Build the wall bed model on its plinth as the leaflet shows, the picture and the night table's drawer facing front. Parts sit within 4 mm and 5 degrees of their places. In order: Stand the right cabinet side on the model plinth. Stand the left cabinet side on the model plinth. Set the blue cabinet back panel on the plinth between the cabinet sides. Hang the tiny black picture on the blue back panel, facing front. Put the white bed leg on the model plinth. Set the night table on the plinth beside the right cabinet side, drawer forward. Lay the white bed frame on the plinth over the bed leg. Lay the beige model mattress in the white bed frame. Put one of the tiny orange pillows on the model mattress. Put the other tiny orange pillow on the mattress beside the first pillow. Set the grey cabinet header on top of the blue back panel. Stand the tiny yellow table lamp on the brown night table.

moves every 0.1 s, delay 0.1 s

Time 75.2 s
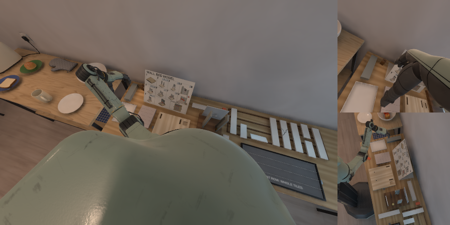C562 R410656384500600500551500586115t519487648i527625649m505626650r484626645e453631298 E531562

hold
E500490
E500465
E500434
E500410
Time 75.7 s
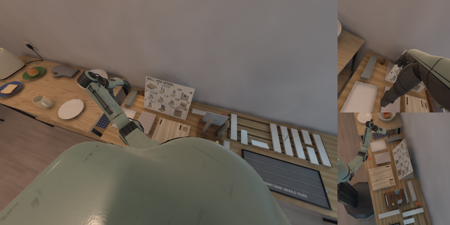C559 R410657383500600500551500586115t519487648i527625649m505626650r484626645e453631297 E531559

E500405
E500422
E500452
hold
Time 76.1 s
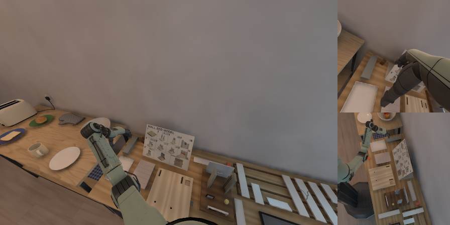C537 R410665378500600500551500586115t519487648i527625649m505626650r484626645e453639292 E531538

hold
hold
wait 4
Ri498500500m500489500r500496501
Ri496500500m500459491r500473498
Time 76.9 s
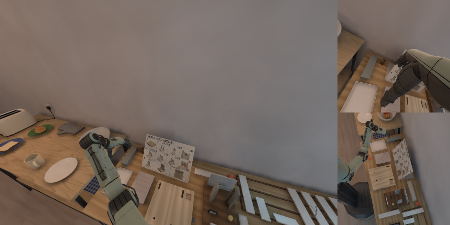C533 R410666378500600500551500586115t519487648i527625649m505626650r484626645e453641291 E531533

Ri494500499m502435465r501432476
Ri494500499m503442447r502430446
Rm504469455r503455439
Rm501494476r502488458
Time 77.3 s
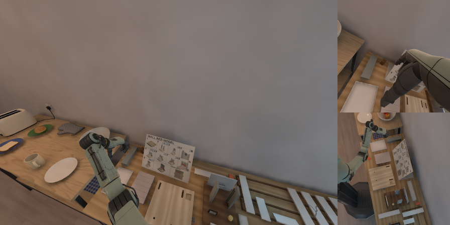C533 R410666378500600500551500586087t519487647i521625648m506561617r485560622e453641291 E531533

Rm500499490r501501486
Rm500499495r500500495
hold
hold
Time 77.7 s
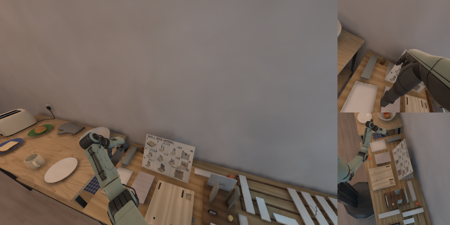C533 R410666378500600500551500586083t519487647i519625648m508553591r487549582e453641291 E531533

Rm500500499
B499500500
B493500500
B483500500
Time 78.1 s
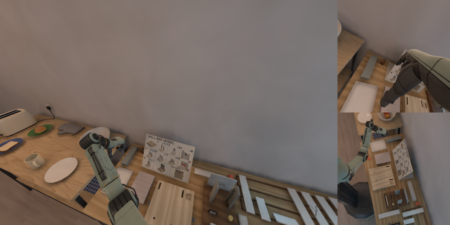C533 R409666378500600500551500586083t519487647i519625648m508552590r486548579e453641291 E531533

R499499498 B471500500
B461500500
B454500500
B448500500
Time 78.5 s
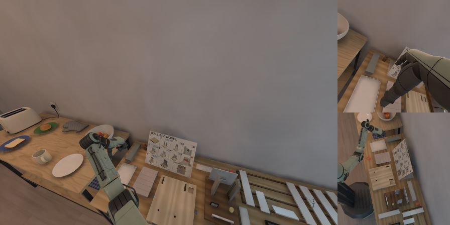C533 R409666378500600500551500586083t519487647i519625648m508552590r486548579e454641293 E531533

B445500500
B444500499
B446500499
B450500500
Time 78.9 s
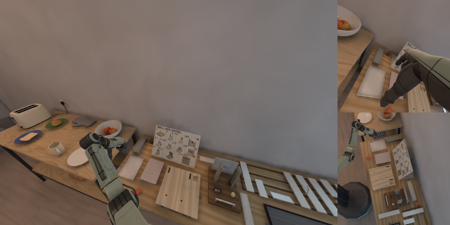C533 R410666378500600500551500586083t519487647i519625648m508552590r486548579e454641294 E531533

B457500500
B466500500
B476500500
B487500500
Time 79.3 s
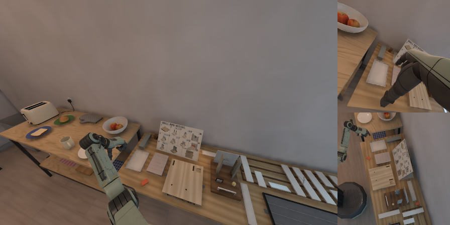C533 R410666378500600500551500586083t519487647i519625648m508552590r486548579e454641293 E531533

hold
hold
hold
hold
